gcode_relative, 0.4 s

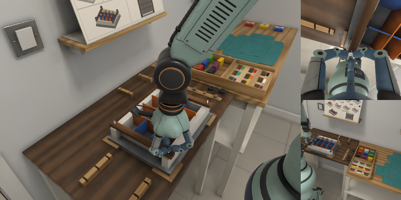R 290 107 96, 0 -1 -100, -21 -98 1, 14, tips 0 -16 132, 13 7 133, -12 7 133. Base. Camera 115 436 554, 46 -65 -61, -82 -57 -2

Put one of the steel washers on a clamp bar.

G91 G1 X0.4 Y-3.0 Z-5.5 A-1.1 B0.7 C0.0 S0.0
